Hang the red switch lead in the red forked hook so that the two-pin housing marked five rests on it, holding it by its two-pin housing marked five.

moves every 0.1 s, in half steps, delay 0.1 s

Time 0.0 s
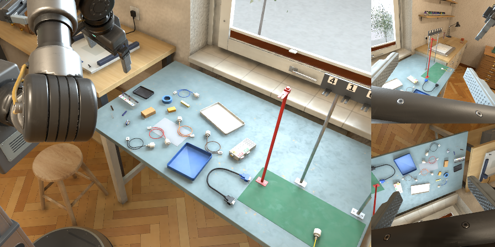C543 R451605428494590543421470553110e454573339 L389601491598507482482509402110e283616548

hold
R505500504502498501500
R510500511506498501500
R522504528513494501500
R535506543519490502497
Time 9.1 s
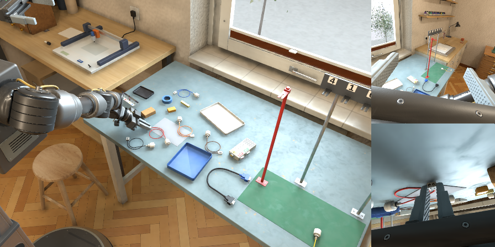C543 R453772536572568513481500598013e416683476 L388601491598507482482509402110e283616548

R502482501508508502500e497484512
R503468499512512503500e529476513
R508452493516516503500
R513438486520522505500
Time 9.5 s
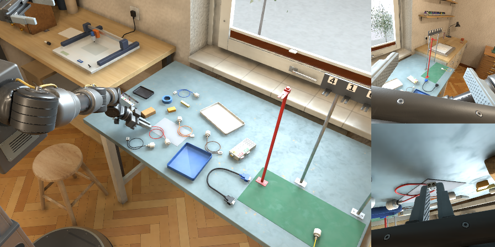C543 R454770536572569513485496599013e414679479 L389601491598507482482509402110e283616548

R519428482523526506500
R525418479523528506500
R528420478522524506500
R524432482518518504500e554464496
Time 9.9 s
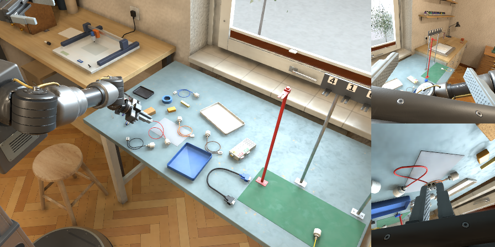C543 R457755533571569513503479598013e433671479 L389601491598507482482509402110e283616548

R517448486516514503500e530448511
R517456486513514501500e514426526
R524450480513516501500e519414526
R536434468516520503500e536398517
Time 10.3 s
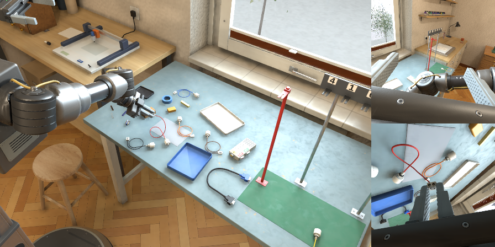C543 R461744530571569514514467594013e441661481 L389601491598507482482509402110e283616548

R547418455522524506500e550386505
R555410446523528506500e561384491
R555410446525528507500e559390481
R554410450525528507500e554392474 Le500500500
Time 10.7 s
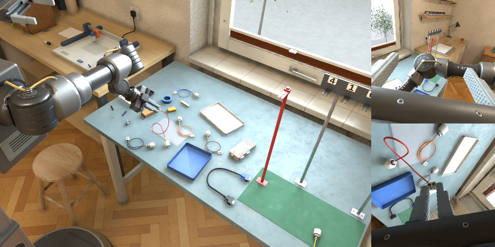C543 R470729522571569513528455585013e450639482 L389601491598507482482509402110e283616548

R549410456523526506500e549404470
R544410461523526506500e543406465
R537408466526526505500e529396465
R531412470525526507500e509392471
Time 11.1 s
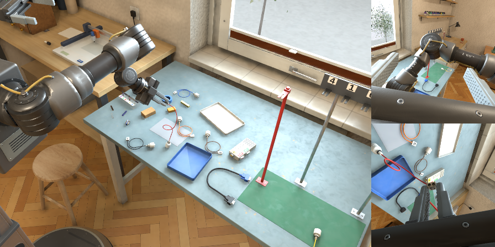C543 R480710512571570512545443569013e461619476 L389601491598507482482509402110e283616548

R527408475523528506500e506396468
R521412479523528506500e510418463
R516418485524526505500e503424464
R512420492524526505500e494426469
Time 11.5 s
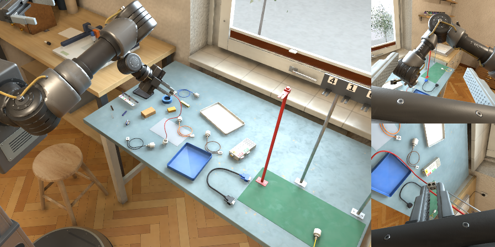C543 R486692507570571511559435548013e464599469 L389601491598507482482509402110e283616548

R509424495524526505500e496438470
R507426494524528505500e502448466
R509430491524526505500e493444466
R515434487526526505500e493442462
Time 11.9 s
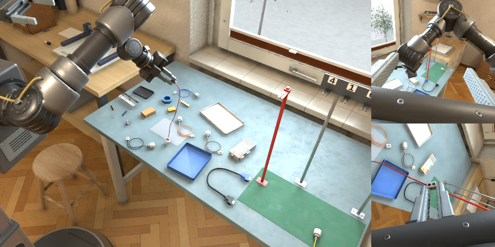C543 R488677505570571511568430524013e463586462 L389601491598507482482509402110e283616548

R521438479524526505500
R529442471524528505500
R536446466524526505500
R543452458524526505500
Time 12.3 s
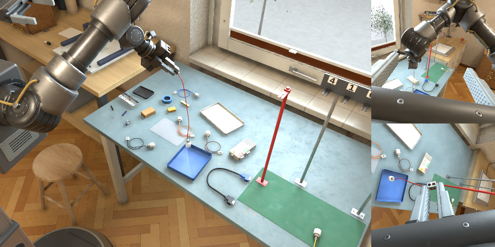C543 R492663501569572510572431498013e464576453 L388601491598507482482509402110e283616548

R551454451524528505500
R558458445524528505500e536482422
R562460441524526505500
R570464433525526503500
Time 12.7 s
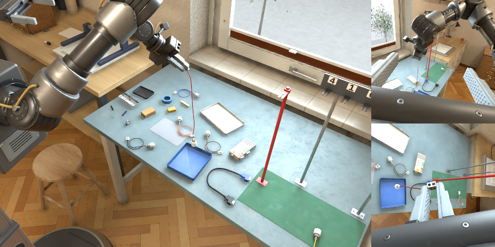C543 R502654492568572510572436472013e472572438 L389601491598507482482509402110e283616548

R577468428525528503500
R585472425523528502500
R587476425523526504500
R589480426524528505500
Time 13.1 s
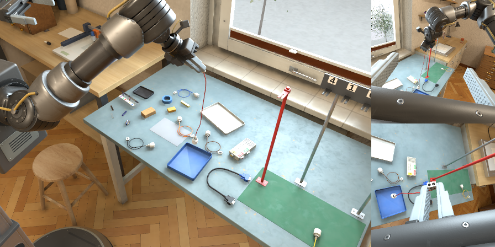C543 R517647478568572509566445449013e481573418 L389601491598507482482509402110e283616548

R586484427525528503500
R589486426525528503500
R587490430523526502500e529560421
R585494434523526502500
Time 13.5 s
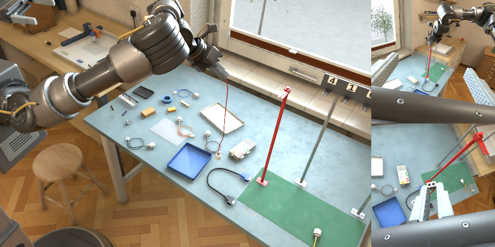C543 R536644463568573509555458428013e488582398 L389601491598507482482509402110e283616548

R581498438523528502500
R576498445523528502500e516552457
R569498450523528502500e513550466
R562500456525528503500e512548475
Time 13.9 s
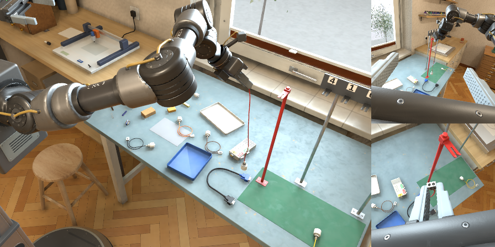C543 R553643450568573508541472413013e492593386 L389601491598507482482509402110e283616548

R555498461525528503500e510542483
R546498466523526504500e508532488
R539498472521524503500
R532500477517520501500
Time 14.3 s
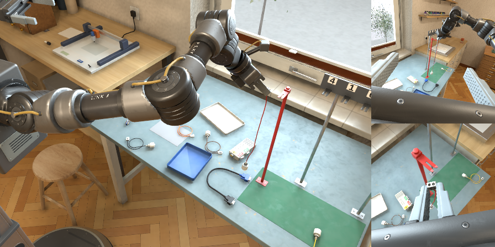C543 R564643441567574508524489403013e494602382 L389601491598507482482509402110e283616548

R523498484513516500500
R514498489509510500500
R507498494504506500500
hold
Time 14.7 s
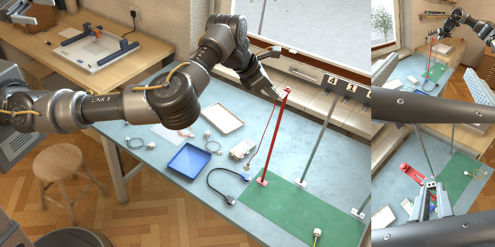C543 R569643438567574508512499401013e495604381 L389601491598507482482509402110e283616548

hold
R500500500
hold
hold
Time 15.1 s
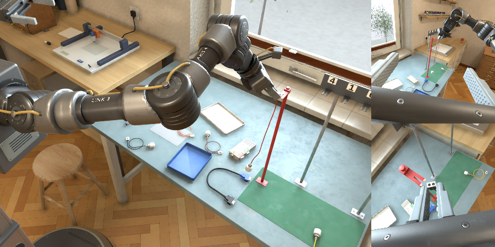C543 R570643437567574507511500401013e495604382 L389601491598507482482509402110e283616548

hold
hold
hold
hold
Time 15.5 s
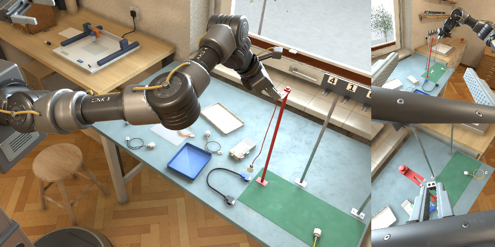C543 R570643437567574507511500401013e495604382 L389601491598507482482509402110e283616548

hold
hold
hold
hold
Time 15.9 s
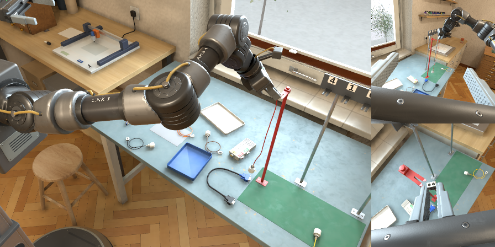C543 R570643437567574507511500401013e495604382 L389601491598507482482509402110e283616548

hold
hold
hold
hold
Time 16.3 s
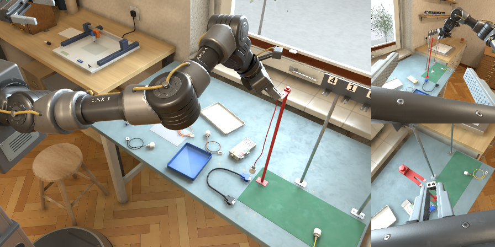C543 R570643437567574507511500401013e495604382 L389601491598507482482509402110e283616548

hold
hold
hold
hold
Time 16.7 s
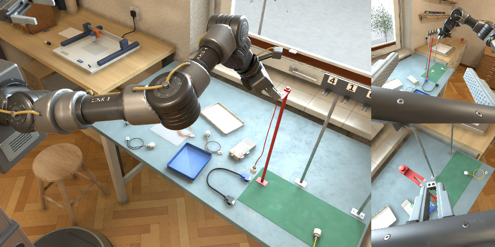C543 R570643437567574507511500401013e495604382 L389601491598507482482509402110e283616548

hold
hold
hold
hold
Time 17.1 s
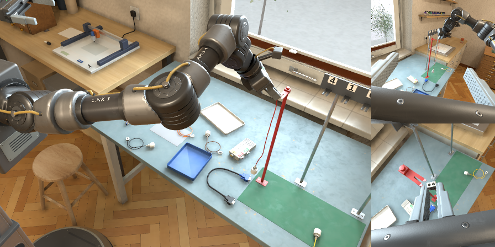C543 R570643437567574507511500401013e495604382 L389601491598507482482509402110e283616548

hold
hold
hold
hold
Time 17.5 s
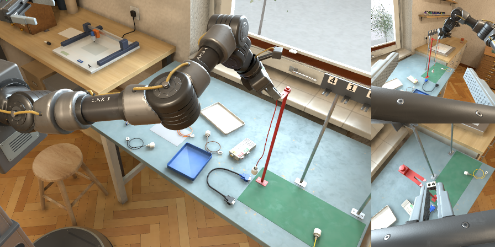C543 R570643437567574507511500401013e495604382 L389601491598507482482509402110e283616548

hold
hold
hold
hold
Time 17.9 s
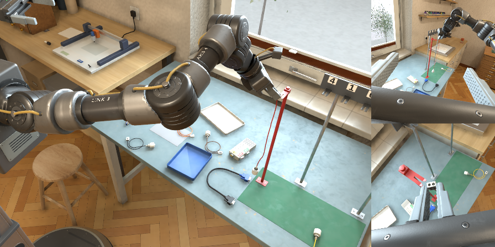C543 R570643437567574507511500401013e495604382 L389601491598507482482509402110e283616548

hold
hold
hold
hold
